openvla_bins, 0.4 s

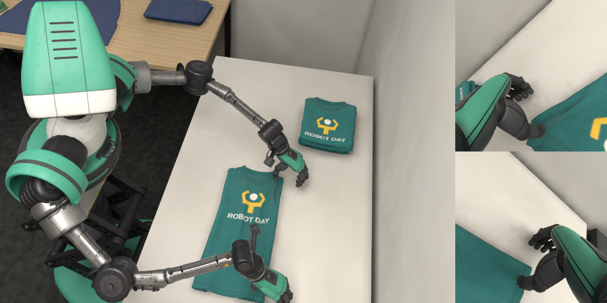R 115 398 1289, -14 63 77, 97 25 -3, 62, tips 15 8 124, 21 85 125, 4 85 125, -13 86 122, -28 88 110. L 203 97 1550, -14 63 76, -96 -26 4, 62, tips 15 -8 124, 21 -86 125, 4 -85 126, -13 -85 122, -28 -88 110. Base. Camera 1268, 0 -66 -75

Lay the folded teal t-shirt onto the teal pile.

128 114 109 127 131 125 165 128 128 128 128 128 128 128 128 128 128 128 128 128 128 128 128 112 110 127 131 124 165 128 128 128 128 128 128 128 128 128 128 128 128 128 128 128 128 128 128
